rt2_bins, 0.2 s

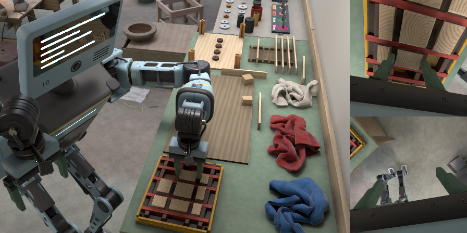R 414 -278 272, 0 0 -100, 0 -100 0, 110. L 547 119 68, 1 0 -100, -92 -38 0, 57. Base. Camera 999 -546 930, -47 62 -62, 80 60 -1

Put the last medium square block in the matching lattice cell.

0 128 128 128 128 128 128 0 124 143 144 128 128 132 122 128 128 128
